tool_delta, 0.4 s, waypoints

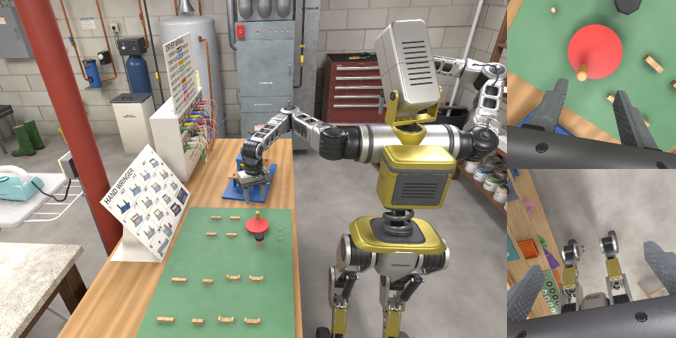R 577 472 1250, 0 100 0, 100 0 -8, 110. L -21 694 963, 0 100 -1, -93 0 -36, 51. Base. Camera 833, -2 50 86, 100 4 0

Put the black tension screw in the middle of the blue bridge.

R500500500 L561515538501500448500 B500500500
